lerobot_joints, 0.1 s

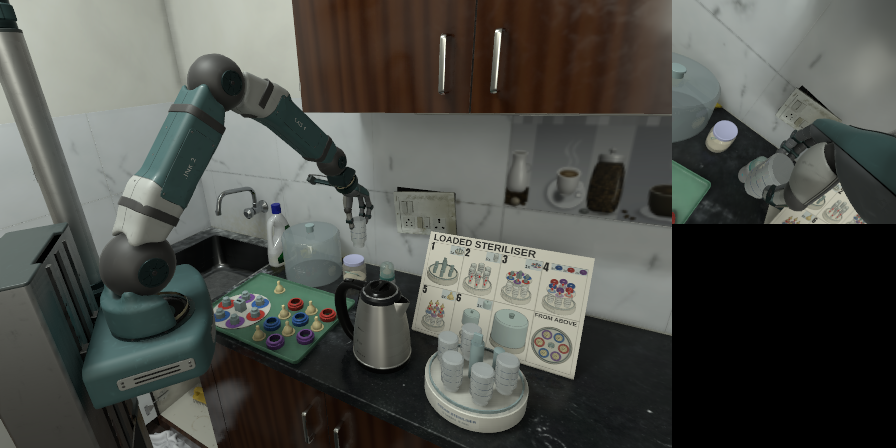R joints -27 32 99 12 0, 600 294 323, -1 0 -100, 89 45 0, 40, tips 15 19 124, 24 74 125, 6 74 126. Torso joints 805. Base. Camera 164 -662 752, 33 86 -38, 92 -38 -7
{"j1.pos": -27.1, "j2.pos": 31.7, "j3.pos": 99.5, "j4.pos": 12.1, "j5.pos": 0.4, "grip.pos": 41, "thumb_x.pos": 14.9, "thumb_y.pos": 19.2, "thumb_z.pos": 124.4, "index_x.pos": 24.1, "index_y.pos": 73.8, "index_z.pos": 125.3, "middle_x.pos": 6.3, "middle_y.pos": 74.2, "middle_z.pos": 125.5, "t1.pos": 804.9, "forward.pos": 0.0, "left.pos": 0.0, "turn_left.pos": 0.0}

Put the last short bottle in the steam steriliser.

{"j1.pos": -21.8, "j2.pos": 32.1, "j3.pos": 97.3, "j4.pos": 13.6, "j5.pos": 0.0, "grip.pos": 26, "thumb_x.pos": 15.7, "thumb_y.pos": 29.5, "thumb_z.pos": 122.9, "index_x.pos": 23.6, "index_y.pos": 69.3, "index_z.pos": 124.5, "middle_x.pos": 6.4, "middle_y.pos": 69.5, "middle_z.pos": 124.0, "t1.pos": 804.9, "forward.pos": 0.0, "left.pos": 0.0, "turn_left.pos": 0.0}
